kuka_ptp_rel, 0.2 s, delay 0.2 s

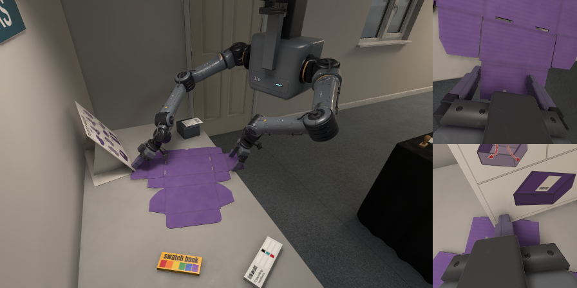R joints 65 31 -92 61 -25 -44 118, 734 -296 29, 69 -27 -67, -36 -93 0, 0. L joints 76 29 -115 120 -41 -38 127, 347 20 22, 25 -34 -91, -61 -78 12, 94. Torso joints 411. Base. Camera 1089 632 760, -59 -59 -55, -71 70 2

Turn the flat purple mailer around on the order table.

L: PTP_REL {A1 -0.20, A2 -0.38, A3 0.07, A4 0.05, A5 -0.19, A6 -0.36, A7 0.36}
